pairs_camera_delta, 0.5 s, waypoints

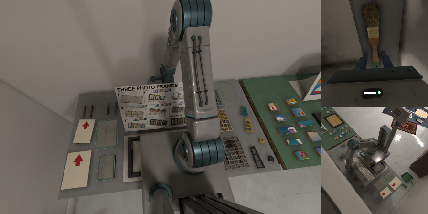R 41 -100 912, 1 47 88, -7 -88 47, 40. Base. Head -6 62. Camera 797, 0 -47 -88

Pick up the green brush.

position x=+2 y=+14 z=+29 rotation rx=-0.1 ry=+0.2 rz=-0.1 | base forward=+0 left=+0 turn_left=+0.0
